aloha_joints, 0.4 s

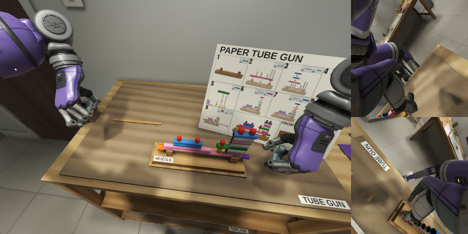R joints 142 37 -117 104 -52 76 23, 444 -94 106, 20 45 -87, -87 -32 -37, 16, tips 15 25 125, 15 69 126, 7 43 74, -10 40 66. L joints 97 94 -63 107 127 -108 -147, 310 383 142, 21 -31 -93, 93 37 8, 20, tips 16 -23 106, 17 -71 107, 6 -44 74, -10 -41 66. Torso joints 373. Base. Head 28 46. Camera 175 38 433, 61 33 -72, 47 -88 0
[1.686, 1.644, -1.107, 1.867, 2.222, -1.878, -2.560, 0.21, 0.016, -0.023, 0.106, 0.017, -0.071, 0.107, 0.006, -0.044, 0.074, -0.010, -0.041, 0.066, 2.476, 0.653, -2.050, 1.810, -0.911, 1.334, 0.401, 0.17, 0.015, 0.025, 0.125, 0.015, 0.069, 0.126, 0.007, 0.043, 0.074, -0.010, 0.040, 0.066, 0.373, 0.000, 0.000, 0.000, 0.490, 0.803]

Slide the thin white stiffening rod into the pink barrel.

[1.687, 1.643, -1.106, 1.868, 2.222, -1.879, -2.558, 0.21, 0.016, -0.022, 0.106, 0.017, -0.072, 0.107, 0.006, -0.044, 0.075, -0.010, -0.041, 0.066, 2.588, 0.792, -2.052, 1.793, -0.869, 1.502, 0.305, 0.16, 0.015, 0.025, 0.125, 0.015, 0.069, 0.126, 0.007, 0.043, 0.073, -0.010, 0.040, 0.065, 0.372, 0.000, 0.000, 0.000, 0.487, 0.803]
